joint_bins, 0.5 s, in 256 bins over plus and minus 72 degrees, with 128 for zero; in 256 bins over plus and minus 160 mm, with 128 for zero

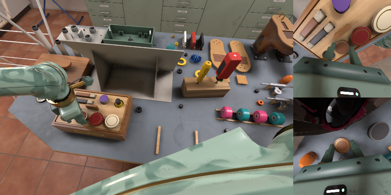R joints 83 90 -136 55 134 -56 124, 148 -763 14, -18 -9 -98, -46 89 0, 50. L joints 100 31 -119 111 104 -76 23, 405 133 93, -1 1 -100, -98 -18 1, 43. Torso joints 351. Base. Head -20 59. Camera 125 -24 572, 48 -18 -86, -34 -94 0

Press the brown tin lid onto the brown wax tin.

128 128 128 128 128 128 128 90 128 128 128 128 128 128 128 123 128 128 128 128 128 128
